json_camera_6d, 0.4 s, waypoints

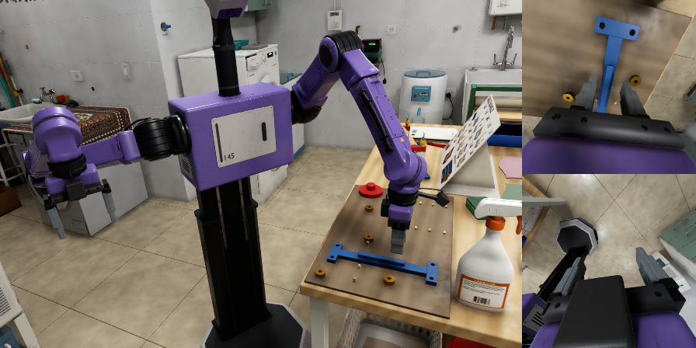R -375 107 787, 8 91 42, -87 27 -42, 94. L 351 175 927, 9 91 41, -43 41 -80, 44. Base. Camera 661, -9 -91 -42
{"right": {"position": [-0.375, 0.107, 0.787], "rotation": [0.491, 0.326, -0.808, -0.867, 0.272, -0.417], "gripper": 0.094}, "left": {"position": [0.351, 0.175, 0.927], "rotation": [0.897, 0.111, -0.428, -0.434, 0.408, -0.803], "gripper": 0.044}, "base": [0.000, 0.000, 0.000]}

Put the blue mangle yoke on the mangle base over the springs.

{"right": {"position": [-0.376, 0.107, 0.787], "rotation": [0.491, 0.325, -0.808, -0.867, 0.272, -0.417], "gripper": 0.094}, "left": {"position": [0.320, 0.218, 0.966], "rotation": [0.894, 0.118, -0.432, -0.441, 0.403, -0.802], "gripper": 0.044}, "base": [0.000, 0.000, 0.000]}
